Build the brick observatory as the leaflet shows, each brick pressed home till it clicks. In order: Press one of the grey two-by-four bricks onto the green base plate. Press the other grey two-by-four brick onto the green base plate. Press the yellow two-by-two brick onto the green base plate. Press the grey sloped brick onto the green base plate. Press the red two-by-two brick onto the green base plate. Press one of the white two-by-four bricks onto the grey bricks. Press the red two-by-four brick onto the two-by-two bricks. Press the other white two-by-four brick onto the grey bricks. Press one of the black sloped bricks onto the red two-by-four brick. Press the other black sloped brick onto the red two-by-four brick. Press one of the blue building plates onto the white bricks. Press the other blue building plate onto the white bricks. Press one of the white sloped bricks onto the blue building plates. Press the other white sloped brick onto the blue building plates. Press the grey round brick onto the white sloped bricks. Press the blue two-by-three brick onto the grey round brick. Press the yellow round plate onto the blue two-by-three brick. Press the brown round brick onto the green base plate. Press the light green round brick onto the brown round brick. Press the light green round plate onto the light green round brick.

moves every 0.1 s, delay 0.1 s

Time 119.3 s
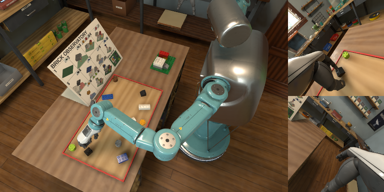C557 R571673535500600500418500558096t515488623i521606624m504606625e654660532 L435708318501600500570499571025t515481624i516426626m506456574e517658302

L494509492500498501500
L498507498
hold
hold
hold
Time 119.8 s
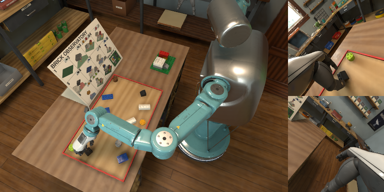C557 R571673535500600500418500558096t515488623i521606624m504606625e654660532 L432711314501600500568499573025t515481624i516426626m506456574e516659303

hold
L500501499500501500500
L500503498500502501500
L500510498
L500516498
L500515499499501500500
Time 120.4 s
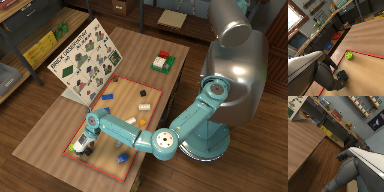C557 R571673535500600500418500558096t515488623i521606624m504606625e654660532 L432714314500600500569500572025t515481624i516426626m506456574e517660302

L500510500t500497500i499503500
L501505500500500500500t500491500i499509500
L501503500t500488500i500513500
L500502500t500491500i500506500
Lt500496499i501506498m500500499
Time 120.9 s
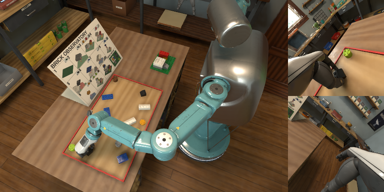C557 R571673535500600500418500558096t515488623i521606624m504606625e654660532 L432717314500600500570500572016t515475625i515432626m506456574e517661302

Lt501489497i502513496m500500497
Lt502483494i503519493
Li503518494m500500497
Lt502481494i503519494m500500497
Lm500500497
Lm500500497
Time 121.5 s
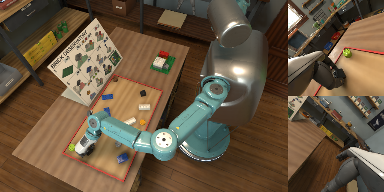C557 R571673535500600500418500558096t515488623i521606624m504606625e654660532 L432717314500600500570500572015t515474624i516434625m506456569e517661302

hold
L500498500t502481495m500500497
L500494500
L500486500
L501477501501501500500m500500497
L506471510501505500500e507490494
